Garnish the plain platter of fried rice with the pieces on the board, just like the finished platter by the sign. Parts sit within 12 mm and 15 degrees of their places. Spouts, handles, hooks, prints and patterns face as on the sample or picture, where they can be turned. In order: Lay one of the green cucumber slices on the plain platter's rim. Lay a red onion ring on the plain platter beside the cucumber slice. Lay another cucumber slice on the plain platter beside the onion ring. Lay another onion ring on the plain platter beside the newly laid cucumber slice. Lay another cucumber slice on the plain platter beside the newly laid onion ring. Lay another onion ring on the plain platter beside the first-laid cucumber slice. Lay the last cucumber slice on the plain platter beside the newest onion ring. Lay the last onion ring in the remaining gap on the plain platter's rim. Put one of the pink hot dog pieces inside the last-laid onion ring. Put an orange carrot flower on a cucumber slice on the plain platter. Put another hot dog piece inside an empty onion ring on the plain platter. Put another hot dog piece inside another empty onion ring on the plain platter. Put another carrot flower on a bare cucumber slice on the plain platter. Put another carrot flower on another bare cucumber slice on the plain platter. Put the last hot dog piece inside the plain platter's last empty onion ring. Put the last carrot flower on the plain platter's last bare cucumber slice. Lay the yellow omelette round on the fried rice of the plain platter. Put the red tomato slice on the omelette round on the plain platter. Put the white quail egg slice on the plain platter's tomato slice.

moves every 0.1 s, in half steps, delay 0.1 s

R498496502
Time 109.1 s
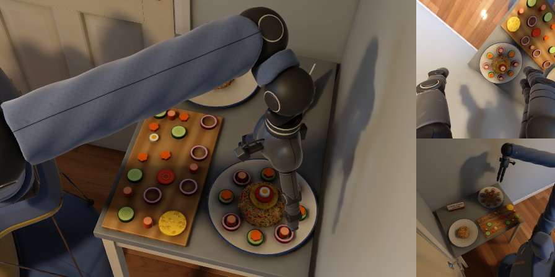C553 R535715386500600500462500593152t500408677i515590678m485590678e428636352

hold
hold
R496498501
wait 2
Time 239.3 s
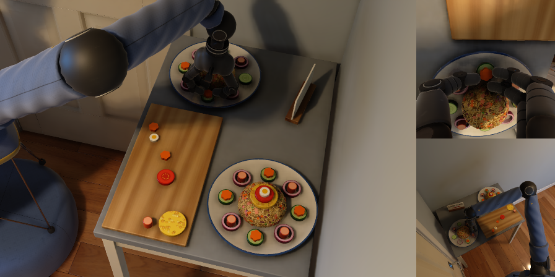C553 R508787508490599503405490530018t500478658i515522660m485515660e452664419

R476464458500488500500
R461466431500480500500e463496443
R449472412498474500500e454498427
R446480405498472500500
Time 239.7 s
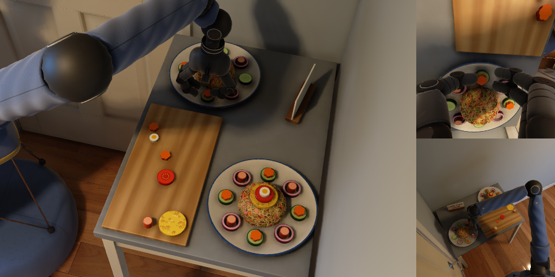C553 R503780499490599503403490521029t500474658i515525661m485524660e445662411

R446486405498470500500
R444490405498470502500
R445490403498472502500
R445494403498472500500
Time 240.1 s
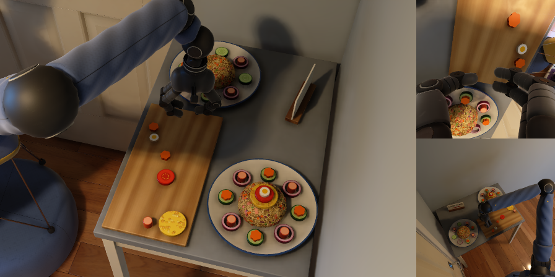C553 R490777476490599501401490497029t500473658i515525661m485525660e429664388

R446500405496472499500
R452506416496474501500e434486466
R462512435498480502500e440474485
R477516465498488502500
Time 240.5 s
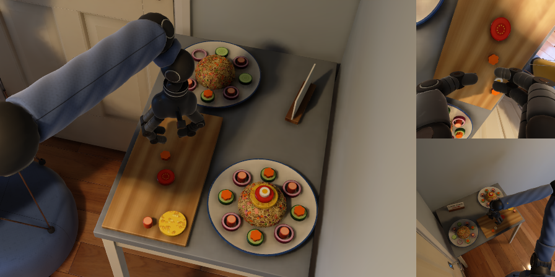C553 R480778457490600499403490477029t500474658i515525661m485525660e414663378

R490520488
R498516498
hold
hold
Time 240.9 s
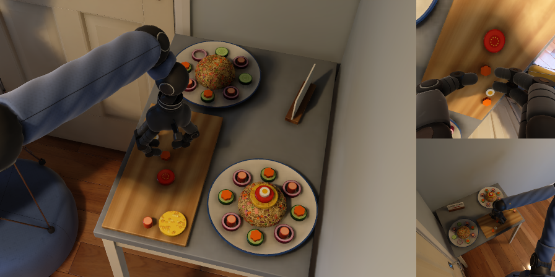C553 R479782454490599498404489474029t500474658i515525661m485525660e415663377

hold
R498518502500496500500
R498540502500490500500
R496540501
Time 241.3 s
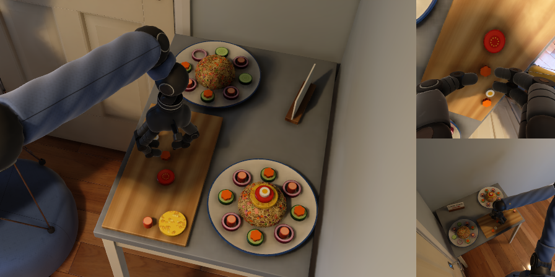C553 R478783454490599497404489473029t500474658i515525661m485525660e416664377

R496526501
R496510501500500498500
R498500502
hold
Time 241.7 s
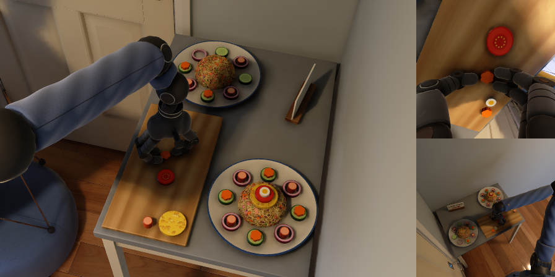C553 R478790454490599497405490470028t500474658i515525661m485525660e418667376

hold
Rt500506501i500494500m500495500
R496498501
R494498499i500494500m500495500
Rt500502501i500494500m500495500
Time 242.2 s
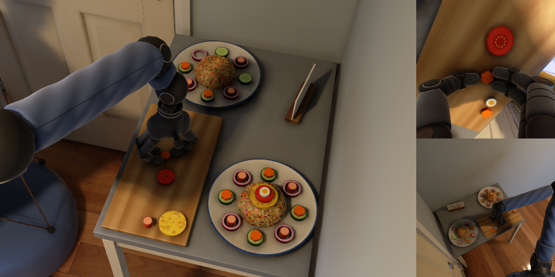C553 R478790454490599497405490470020t500478658i515521661m485521660e418667376

Rt500497500i500499499m500495500
Rt500497500m500495500
Rm500495500
Rt500500501i500499500m500500499
